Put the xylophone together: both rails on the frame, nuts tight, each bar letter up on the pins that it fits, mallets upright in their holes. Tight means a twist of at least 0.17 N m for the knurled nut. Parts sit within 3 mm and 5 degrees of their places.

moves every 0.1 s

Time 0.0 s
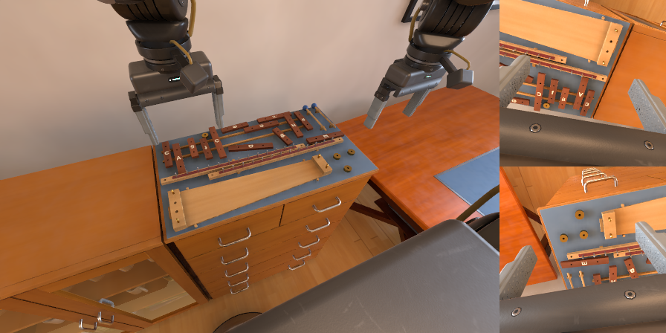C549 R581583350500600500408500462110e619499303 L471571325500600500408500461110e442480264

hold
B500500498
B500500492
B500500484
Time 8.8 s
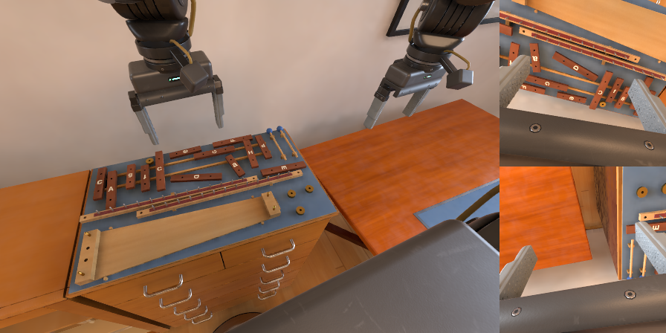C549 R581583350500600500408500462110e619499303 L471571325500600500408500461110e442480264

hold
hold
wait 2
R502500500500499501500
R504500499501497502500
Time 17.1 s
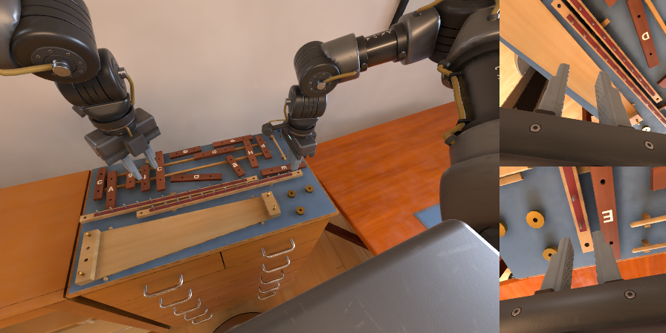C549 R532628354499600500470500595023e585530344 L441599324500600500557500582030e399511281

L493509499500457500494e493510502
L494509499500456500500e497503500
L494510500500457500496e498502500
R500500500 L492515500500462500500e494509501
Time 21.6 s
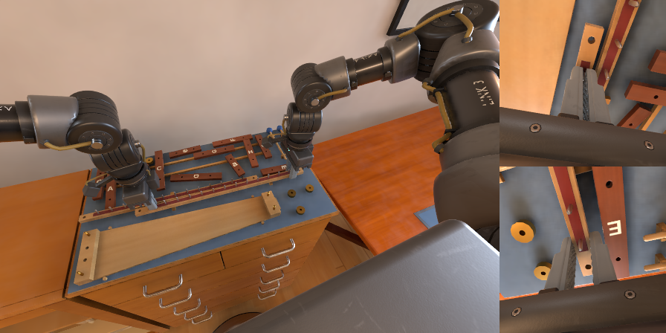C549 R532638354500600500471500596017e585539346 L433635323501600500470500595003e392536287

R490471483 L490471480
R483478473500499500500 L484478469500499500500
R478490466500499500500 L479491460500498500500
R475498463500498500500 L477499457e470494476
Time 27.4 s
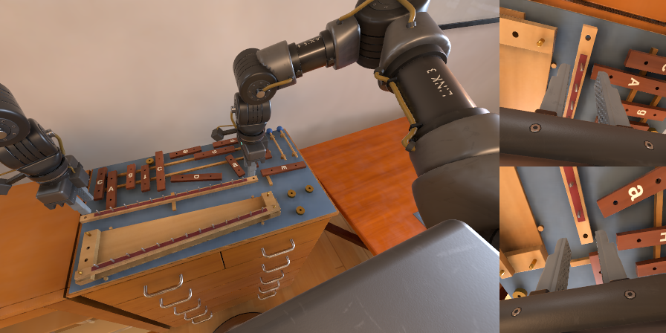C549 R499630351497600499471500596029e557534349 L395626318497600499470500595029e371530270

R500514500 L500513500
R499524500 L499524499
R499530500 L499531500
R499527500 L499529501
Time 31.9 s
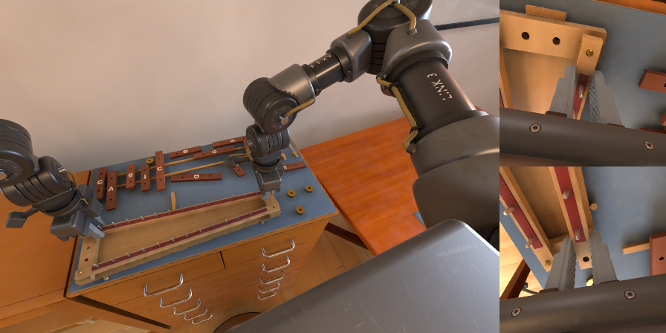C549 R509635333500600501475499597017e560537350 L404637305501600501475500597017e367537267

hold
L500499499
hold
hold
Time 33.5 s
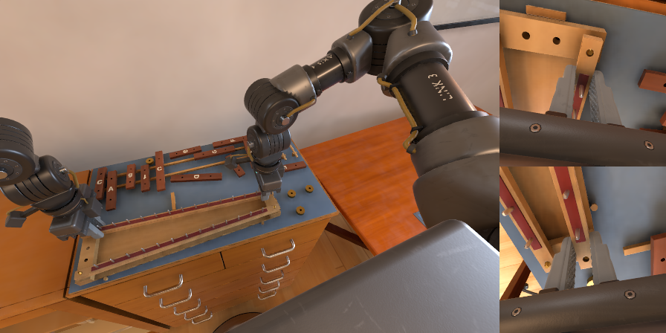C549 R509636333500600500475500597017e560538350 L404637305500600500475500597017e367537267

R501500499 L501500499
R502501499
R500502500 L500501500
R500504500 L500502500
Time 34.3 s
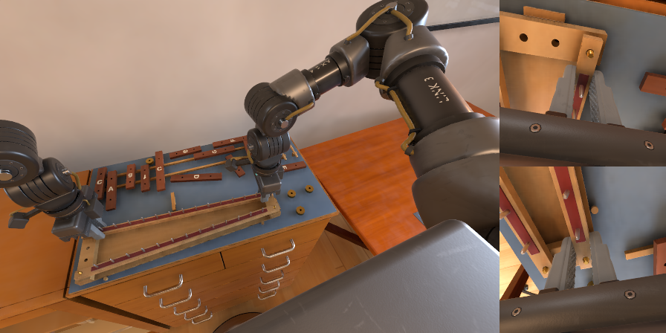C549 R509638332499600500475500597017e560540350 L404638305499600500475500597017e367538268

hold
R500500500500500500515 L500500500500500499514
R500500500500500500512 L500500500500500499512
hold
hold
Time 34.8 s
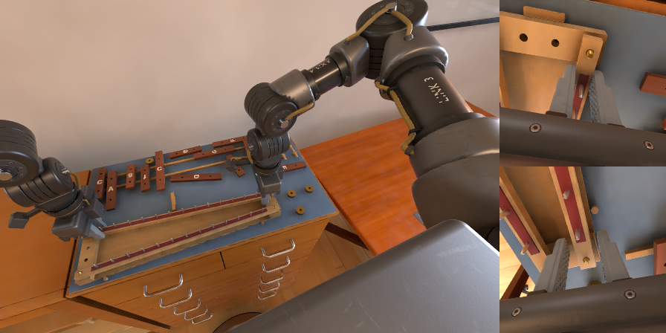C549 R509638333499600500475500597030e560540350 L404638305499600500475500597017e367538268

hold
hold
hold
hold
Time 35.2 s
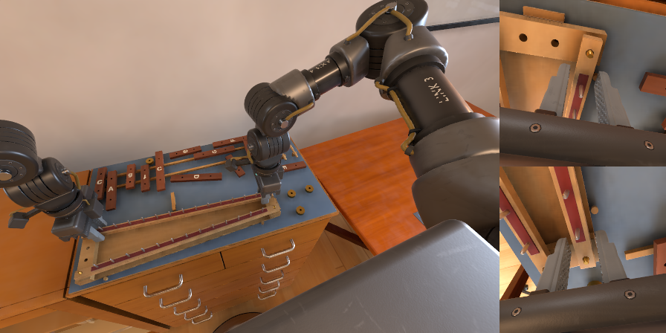C549 R509638332499600500475500597029e560540350 L404638305500600500475500597029e367538268

R500497500 L500496500
R500493500 L500488500
R500486500 L495475503
R501479499 L487462509
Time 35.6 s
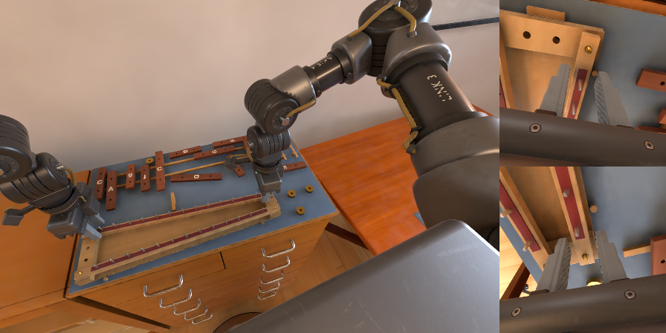C549 R509636332499600500475500597029e560538349 L403633306500600500475500597029e367535266

R500477499 L476462517500510500491
R500481499 L465475525500529500500e503480495
R500489501 L455490532500541500489e506490503
L449498538500543500500e507501509
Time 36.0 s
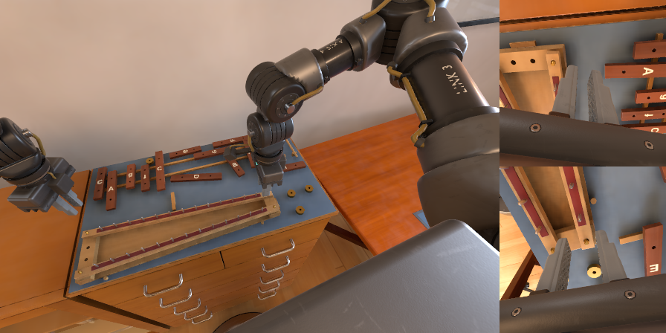C549 R509628333499600500475499597029e562532349 L389622316500600500508500600013e367528265

R499500501 L446501540500542500495e510510516
L444501541501541500500e515515523
L449502537501538501495e519518526
L456505531501533501500e522522528
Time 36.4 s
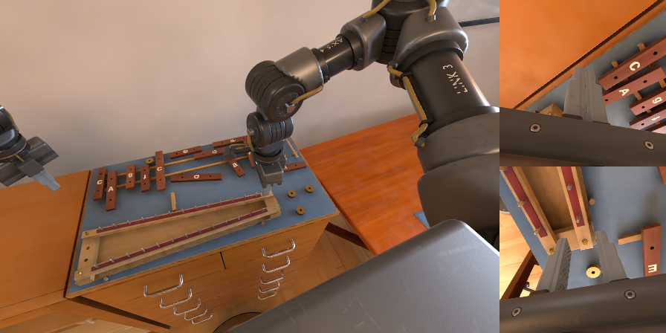C549 R509628332500600500475500597029e562532348 L368623331501600500561500579000e373533272

L470510522501523501500e519525524
L485516512501512501500e511523515
L495516504e503517506
L499509500
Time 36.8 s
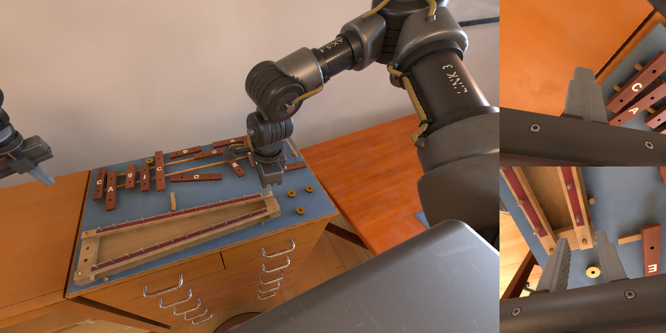C549 R509628332499600500475500597029e562532348 L360628337501600500576499564000e378541279

hold
hold
hold
hold
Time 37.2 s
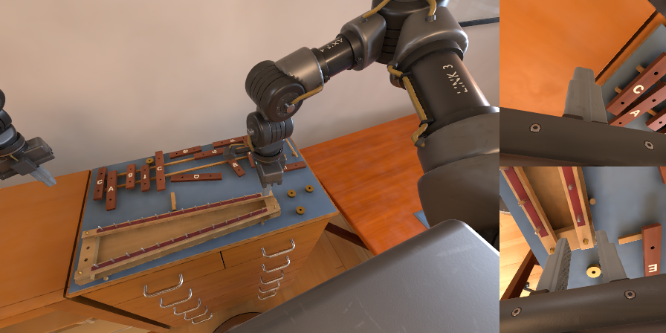C549 R509628333499600500475500597029e562532348 L360628337500600500576499565000e378542279

hold
B500500496
B500500484
B500500468
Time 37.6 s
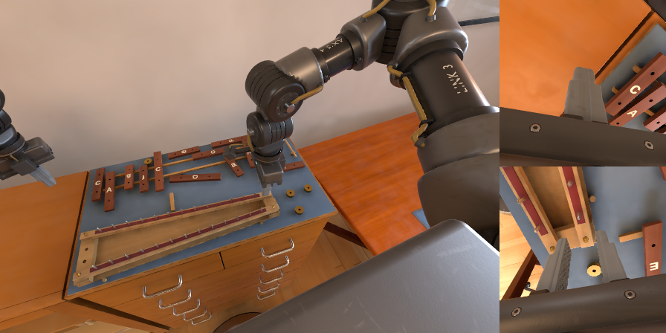C549 R509628333500600500475500597029e563532349 L360628337501600501576499565000e379542279

R503500501 L503499502 B500500453
B500500441
L503499502 B500500434
R502500499 B500500431
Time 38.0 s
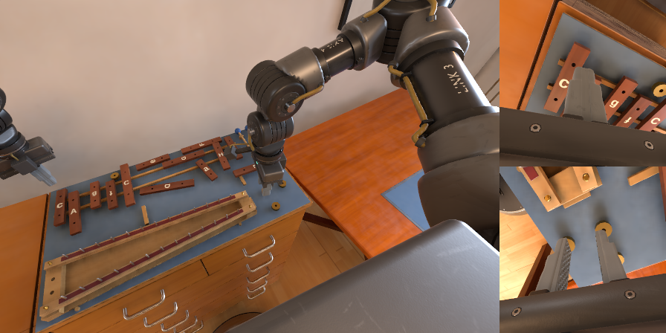C549 R509628332499600500475500597029e562532348 L360628337500600500576499565000e378542279

B500500432
L500500499 B500500440
B500500451
R499500500 L499500499 B500500464
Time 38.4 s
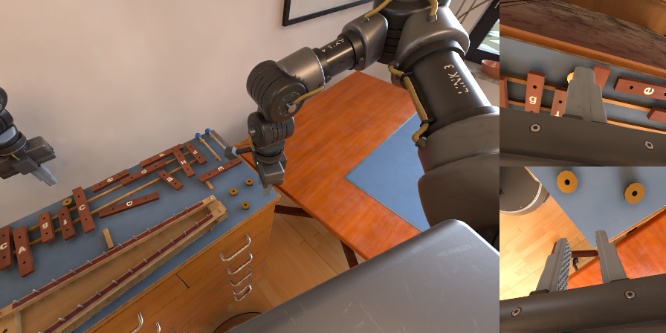C549 R509628332499600500475500597029e562532348 L360628338500600500576500565000e378542280

R498500500 B500500480
L497500498
R497499499 L497500497
hold
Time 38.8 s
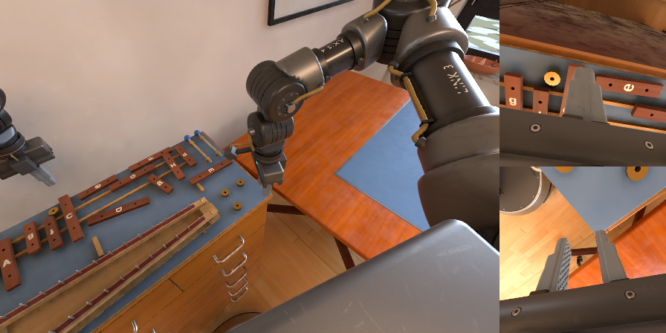C549 R509628333499600500475500597029e562532348 L360628337500600500576500565000e378542279

L500500500
hold
hold
hold
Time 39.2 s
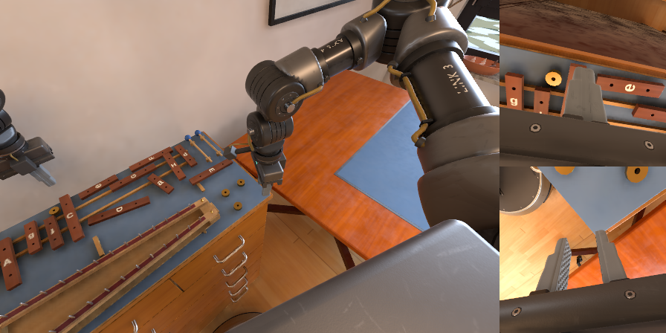C549 R509628333499600500475500597029e562532348 L360628337500600500576499565000e378542279

hold
R498496500500498500500 L499496498500498500500
R495493503500495500505 L500492497500495500514
R486494509500487500500 L499492493500483500508
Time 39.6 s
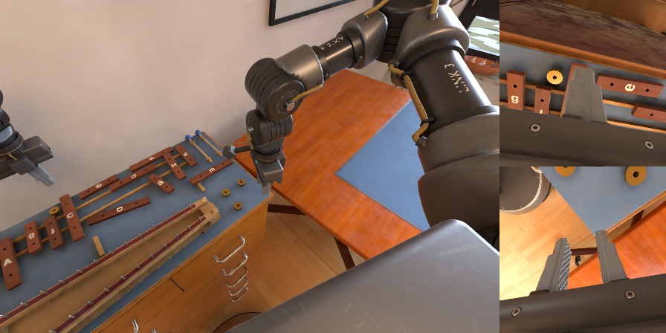C549 R508626333499600500472500596029e562531348 L360627337500600500574500567002e378541279

R476497515500478500500 L498497487500471500511
R465499522500468500500 L495500482500460500500
R458500526500463499500 L494501479500454499513
R460500524500464499500 L494500478500451499500e480497479
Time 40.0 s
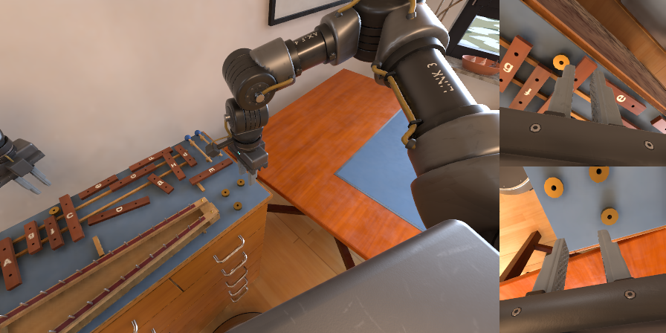C549 R496626341500600500436500577034e551531348 L358626330500600501531499595019e370542271

R468500519501471500500 L496500478499451499507e483493479
R481503513501481501505 L498499478499451500500e485493480
R492507507500491501500 L498499479499452500505e485498480
R498506502500497500500 L498499482500456500500e488496483
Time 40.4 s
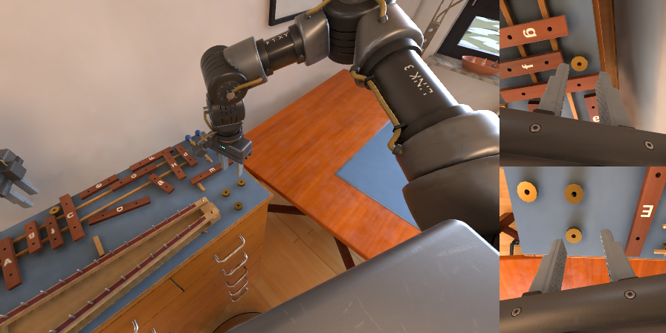C549 R486627347500600500417500555039e542531347 L357626321500600500463500593031e363539263

R499502500501499500497 L498500486500463500500e491497487
L498504489499476500500
L498507493499488499500
L500506497500496499500
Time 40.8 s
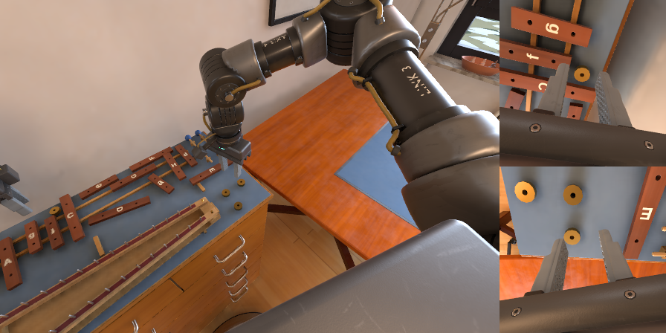C549 R486628347500600500416500554036e541532347 L356627317500600500432500573031e360540259

L500502499500499500504
hold
R501500500
hold
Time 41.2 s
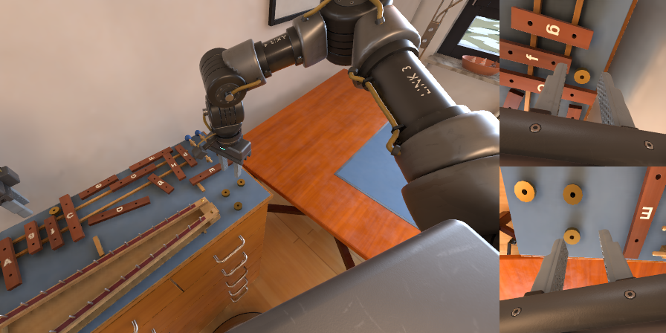C549 R486628347500600500416500555036e541532347 L356628316500600500431500572035e360540259

L500500500500500500497
hold
R500500500
hold
hold
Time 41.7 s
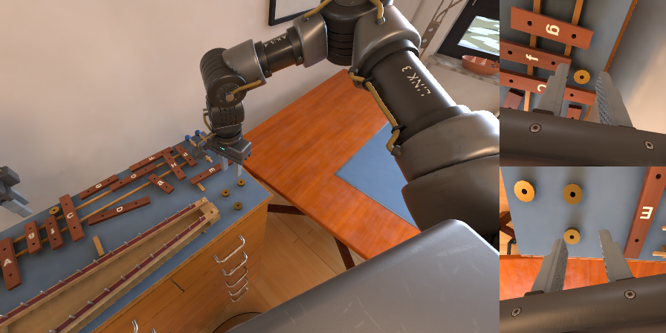C549 R486628347500600500416500555036e541532347 L356628317500600500431500572032e360540259

B500500496
B500500486
B500500477
L502499501 B500500480
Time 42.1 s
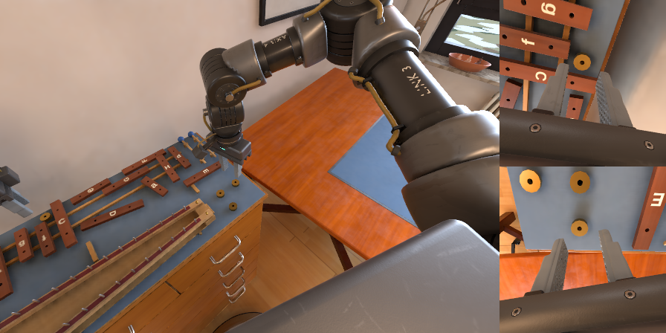C549 R486628347500600501416500555036e540532347 L356628317500600500431500572032e360540258

hold
hold
hold
hold
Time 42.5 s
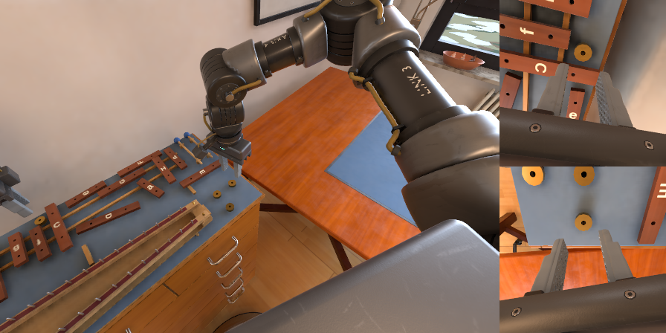C549 R486628347500600501416500554036e542532347 L356628317500600500431500572032e360540259

hold
hold
L501496501500503500503
L500494502500508500493
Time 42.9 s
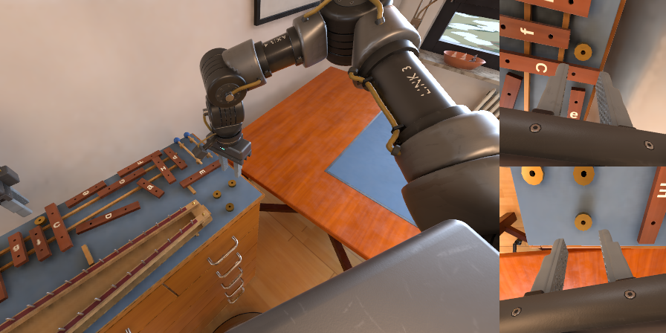C549 R486628347500600500416500555036e541532347 L355627317500600500433500574033e360540259

L498496505500519500500
L498499509500531500488
L498500513500542500500
L498499514500547500493
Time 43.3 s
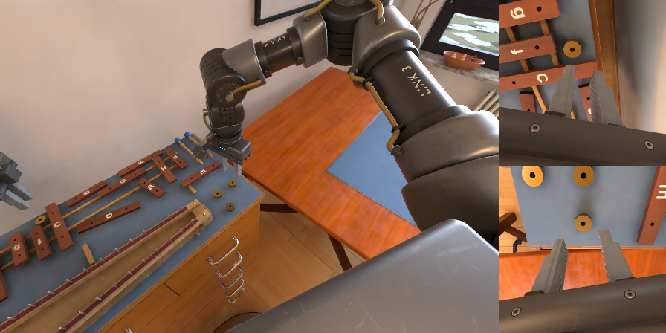C549 R486628347500600501416500555036e541532347 L355627321500600500474501597012e363538263

L498500514500549500500
L498500513500550500496
L498501511500550500500e510502512
L498503510501548500495e507504509
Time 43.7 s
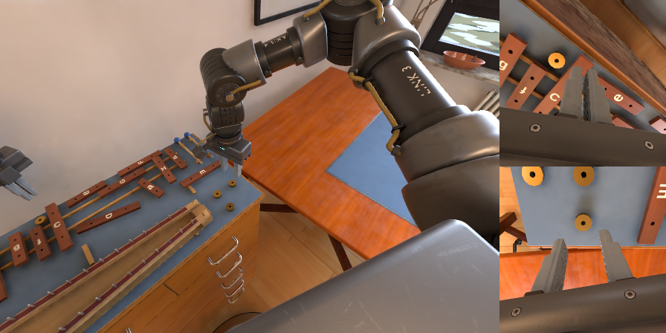C549 R486628347500600501416500555036e541532347 L354627326500600499542501591000e368537269

L498508510501541500500e507511511
L498512511500531500500e508512511
L499516508500517501500e507513510
L499516504e503515506
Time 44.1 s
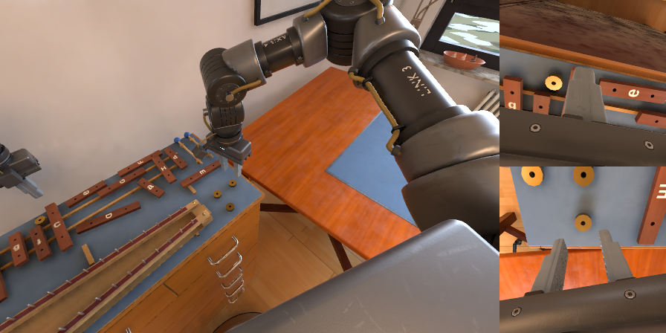C549 R486628347500600500416500555036e541532347 L353632329500600499573501569000e371541273

L499510501500501500500
hold
hold
hold
hold
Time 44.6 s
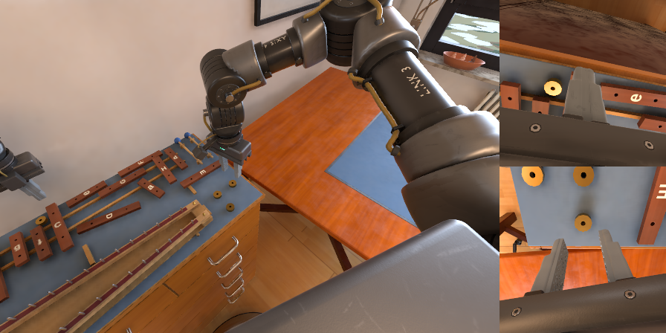C549 R486628347500600501416500555036e541532347 L353634330500600499573500568000e371545274

hold
L500496500
L500494500
L499498499501500500500
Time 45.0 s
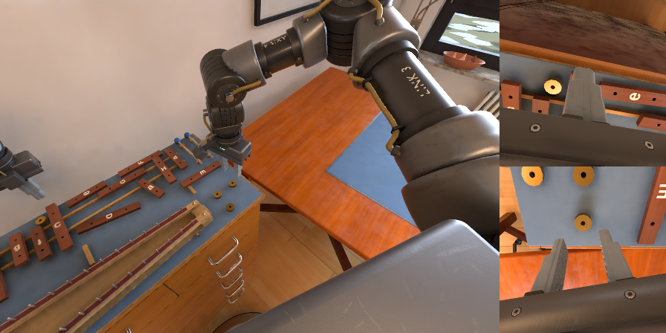C549 R486628347500600500416500555036e541532347 L353633330500600499573500569000e372544274

L499504499
L499505499
hold
hold
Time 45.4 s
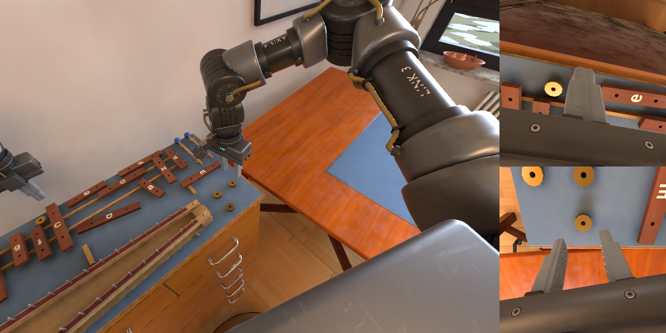C549 R486628347500600500416500555036e541532347 L353634329500600500573500569000e371545273

L501500500
hold
hold
L500497499500497500500
L500495498500493500514
